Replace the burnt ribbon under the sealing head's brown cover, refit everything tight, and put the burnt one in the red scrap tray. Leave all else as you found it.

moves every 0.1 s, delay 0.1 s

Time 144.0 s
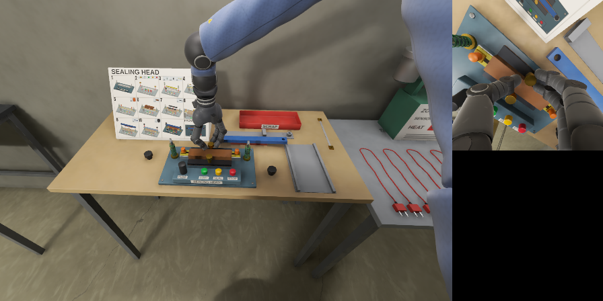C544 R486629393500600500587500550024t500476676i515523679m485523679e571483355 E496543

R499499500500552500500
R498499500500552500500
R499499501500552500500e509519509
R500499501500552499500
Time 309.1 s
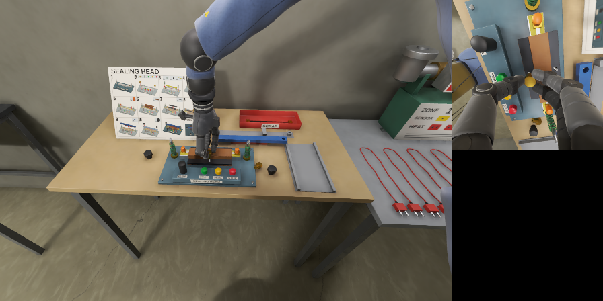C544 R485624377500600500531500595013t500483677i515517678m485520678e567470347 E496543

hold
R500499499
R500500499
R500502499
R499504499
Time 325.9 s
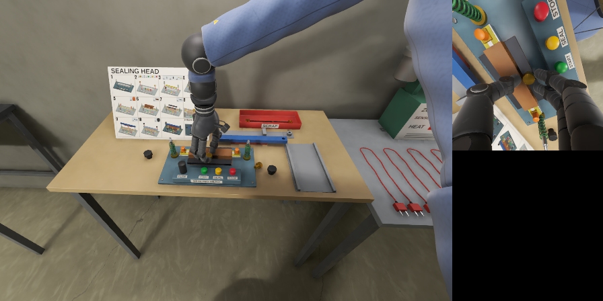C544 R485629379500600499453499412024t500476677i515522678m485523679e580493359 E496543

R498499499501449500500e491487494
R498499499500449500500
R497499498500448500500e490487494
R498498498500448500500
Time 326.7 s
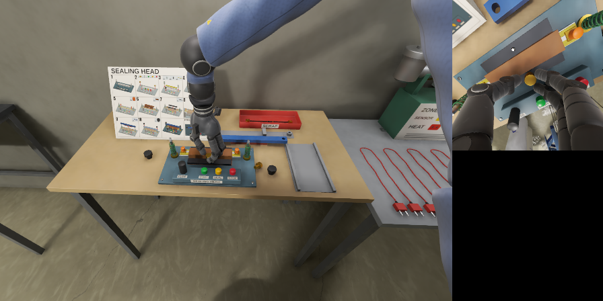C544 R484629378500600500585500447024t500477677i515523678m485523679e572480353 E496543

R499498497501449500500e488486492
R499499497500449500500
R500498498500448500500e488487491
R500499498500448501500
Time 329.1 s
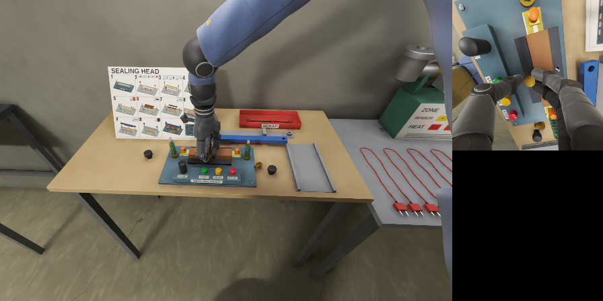C544 R485628377499600500542500591015t500481676i515516678m485520678e568473349 E496543

R498499499500550499500t500512495i500493497
R498498499500550499500m500489496
R498498499500551500500m500488496e510516509
R498498499500551500500
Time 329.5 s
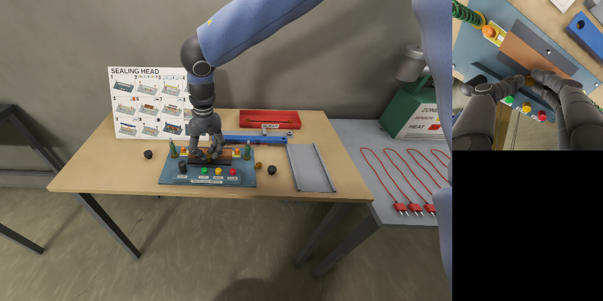C544 R485628378500600500592500540012t500483676i515516678m485520679e573481353 E496543

R498498499500551500500t500510496i500492497
R498498499500551500500e509516508
R498498499500550500500
R498498499500550500500
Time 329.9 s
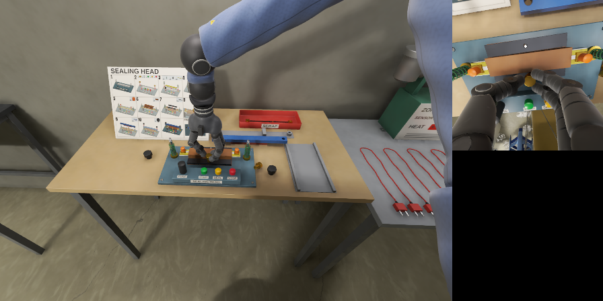C544 R485629378500600500595500468012t500483676i515516678m485520679e576487356 E496543

R498498499500551500500e508516507
R498498499500551500500
R498498498500551500500
R498498498500551500500e507516506
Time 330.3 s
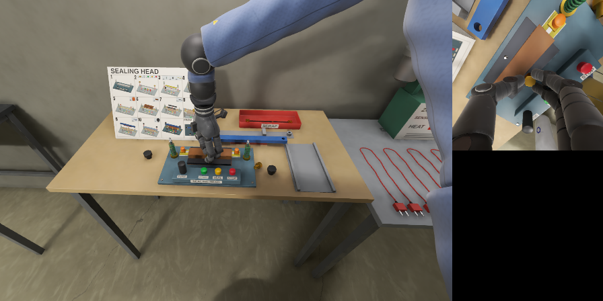C544 R485629379500600500548500412012t500483676i515516678m485519679e580493359 E496543

R497498499500551500500
R497498499500550500500e505513505
R497498499500550500500
R497498499500548500500e503507503
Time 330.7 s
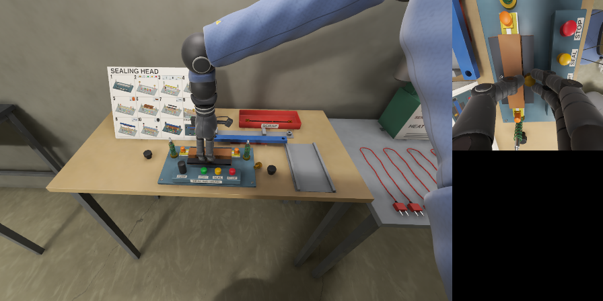C544 R486629379500600500477500403012t500483676i515515678m485519679e583498361 E496543

R497498499500546500500e502504501
R496497499500546500500t500511496i500494498
R496497499500549500500e506513504
R497498499500551500500e506513505
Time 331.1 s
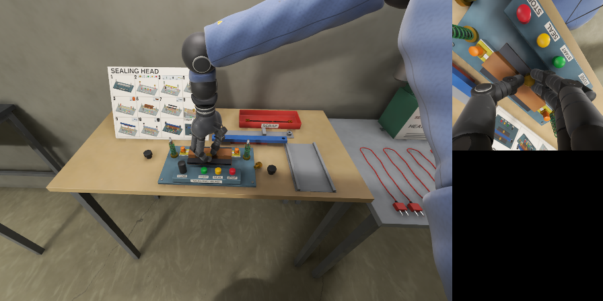C544 R486628378500600499420500440012t500482676i515515678m485518678e585501362 E496543

R497498499501551500500
R497498500501550500500
R497497500500549500500e505512503
R497498500500549500500
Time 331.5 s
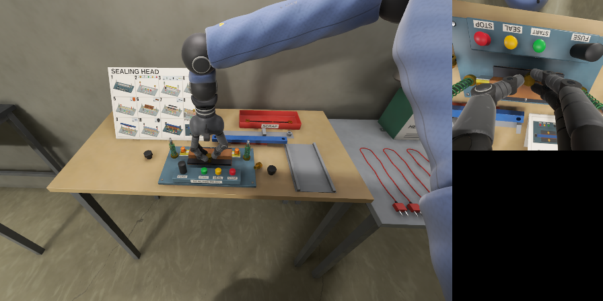C544 R486629378500600500400500509012t500482677i515514678m485517678e587507364 E496543

R497498500500549500500
R497497500501546500500e503506502
R497498500501540500500e496483495
R497498500500532500500e494479494
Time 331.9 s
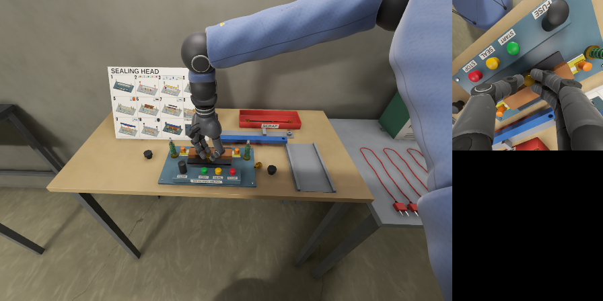C544 R486629377500600500428500570012t500482677i515514677m485517678e588511365 E496543

R498497500500523500500
R498497500500514501500
R498498500501506501500
hold
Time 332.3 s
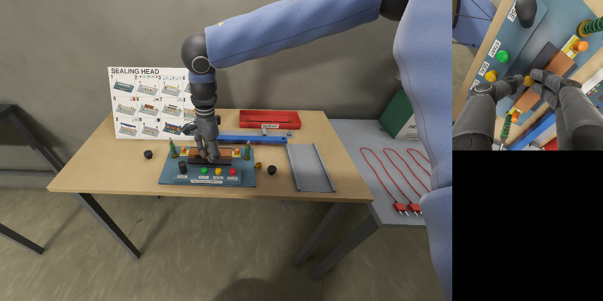C544 R486629377500600499452501588012t500482677i515514678m485518678e587506364 E496543

Ri500496499
hold
R499499499500500500500
hold
hold
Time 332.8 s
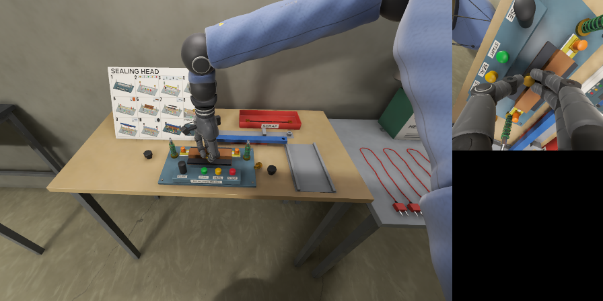C544 R486629377500600500453500588012t500482677i515514678m485518678e587507364 E496543

hold
R499499499
Rt500513494i500496498
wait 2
R499498500500498500500t500510496m500492497
R498498500500495500500t500504499i500498500m500496499
R498498501500487500500t500499500i500501500m500501500
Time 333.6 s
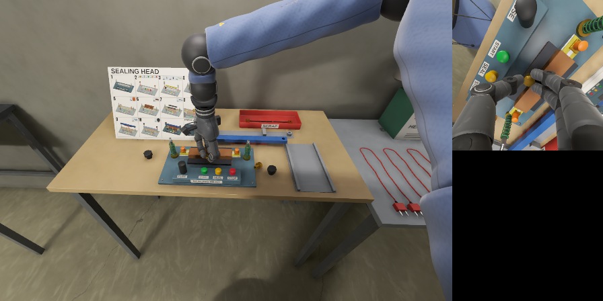C544 R486629377500600500450500587012t500482676i515515678m485518678e587506364 E496543

R499498501500478500500t500498500i500502500m500502500
R499498500500466500500t500498500i500504500m500504500e498492497
R500498500500457500500t500498499i500505500m500505500
R500498501500452500500t500498499e496489496
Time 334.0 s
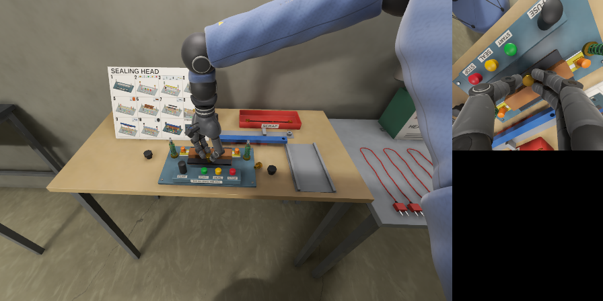C544 R486628377500600500422500562019t500478677i515517678m485520678e586504363 E496543

R500499501500451500500m500502500
R499499500501450500500i500502500e495488496
R499499500501451500500i500502500
R498498500500450500500e494488496
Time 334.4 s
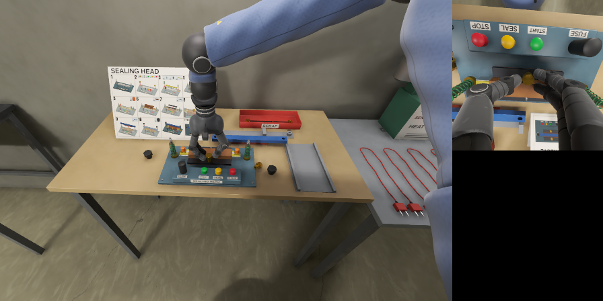C544 R486629378500600500400500495023t500476676i515521678m485523678e584499361 E496543

R499499500500451500500
R498499500500451500500e493488496
R499499500500451500500
R497498500500451500500e492487495
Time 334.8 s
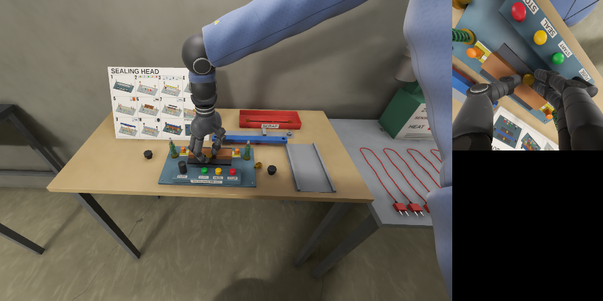C544 R486629379500600500428500431024t500476676i515522678m485523678e581494359 E496543

R498499499500450500500
R497498499501449500500e491486494
R498499499500449500500
R498499499500448500500e490486494
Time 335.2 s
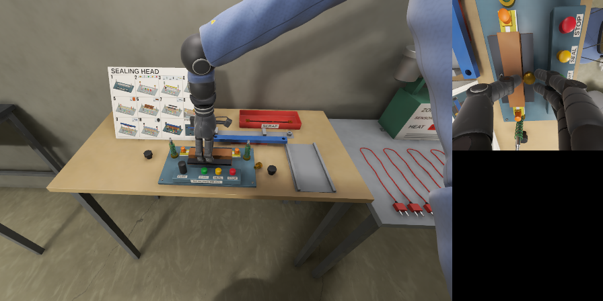C544 R485629379500600500493500400024t500476676i515522678m485523678e577488357 E496543

R498499499500448501500
R498499498500448501500e490486493
R498499498500449500500m500499500
R498498497501449500500
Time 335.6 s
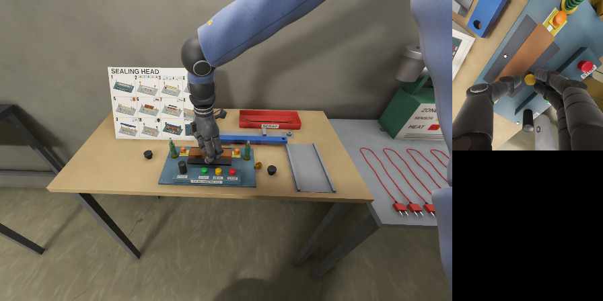C544 R484629379500600500563500423024t500476676i515523678m485523678e573482354 E496543

R499498497500449500500e489487492
R499499497500448500500
R499499498500448500500e487487492
R499499498500449501500
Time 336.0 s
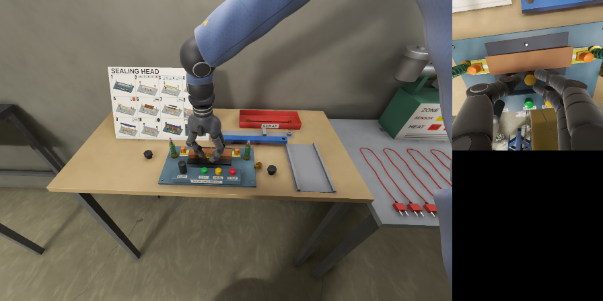C544 R484629378500600500599500487024t500476676i515523678m485522678e567475350 E496543

R500499498500449501500e487487491
R500499498500448500500
R500498498500448500500
R500499497500449500500e487489491
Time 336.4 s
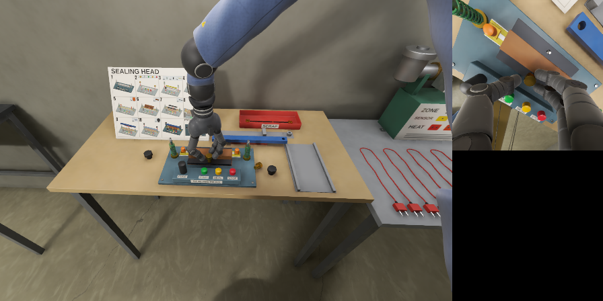C544 R485629378500600500581500558024t500476676i515522678m485522678e561469346 E496543

R501499498500451501500
R501499498500458500500e508506505
R500498499500467500500e521518514
R500500500500478500500
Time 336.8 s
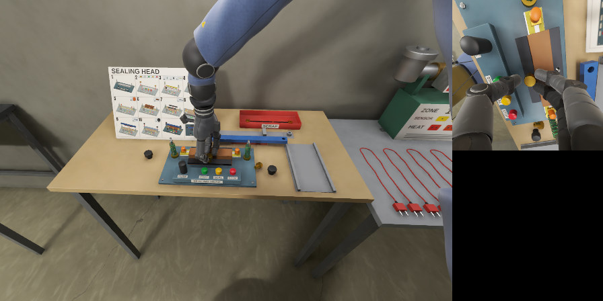C544 R485628377500600500529500596024t500476676i515522678m485522679e559466344 E496543

R500499499500487500500
R498498498500494500500m500501500
R498499498500498500500
hold
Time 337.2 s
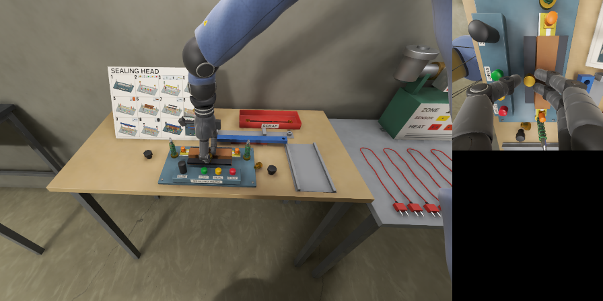C544 R485628377500600500512500599024t500476676i515522678m485522678e562468345 E496543

hold
hold
R499498499500501500500i500499500m500498500
R499498499500502500500t500504501i500495500m500495500
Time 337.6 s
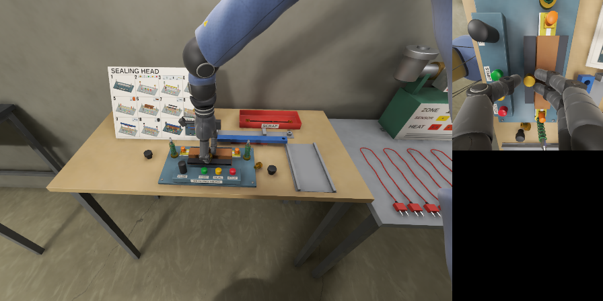C544 R485628377500600500512500599024t500476676i515522678m485522678e562468345 E496543

R499499499500504500500m500495500
R499499499500508500500t500504500i500495500m500498500
R498499499500516500500t500505500i500495500m500500499e509512509
R498499499500525499500t500506500i500495500e519523517
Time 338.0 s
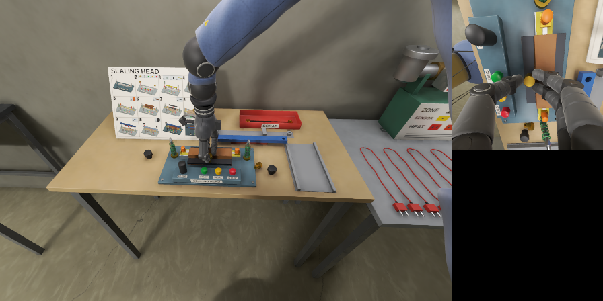C544 R485628377500600500521500598017t500480677i515517678m485520679e563469346 E496543

R499499499500537499500t500502500i500499500
R498499500500547500500t500506497i500495498m500491498
R498499500500551500500t500514493i500489495m500485495
R498499499500552499500t500520490i500484493m500481493
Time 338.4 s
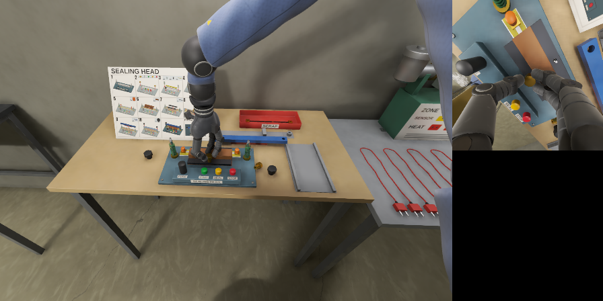C544 R485629377499600500571501571013t500483677i515515678m485520678e570477351 E496543

R498499499500552499500e508516509
R498499499500551499500t500519491
R498498499500552500500
R499498499500552500500e509516508
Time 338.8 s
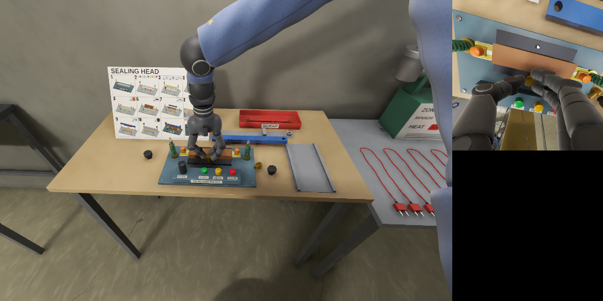C544 R484629378500600500600500503011t500484676i515515678m485520678e575484355 E496543

R499498498500552500500
R498498498500552499500
R498498498500551500500e507516507
R498498498500551500500
